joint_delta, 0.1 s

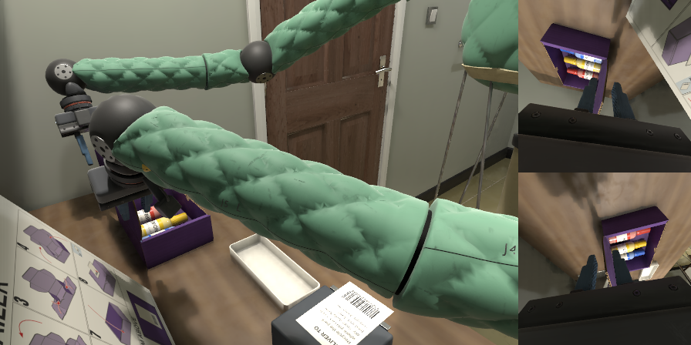R joints 50 37 -33 57 73 -100 -98, 921 -476 169, -13 42 -90, -97 -24 3, 26. L joints 47 11 -54 82 59 -71 -26, 843 -167 169, 12 -57 -82, 97 24 -3, 26. Torso joints 880. Base. Camera 804 374 451, -31 -85 -42, -93 36 -6

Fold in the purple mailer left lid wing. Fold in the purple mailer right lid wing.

R484505509521500515528474 L492499498508473509537474 B500500500
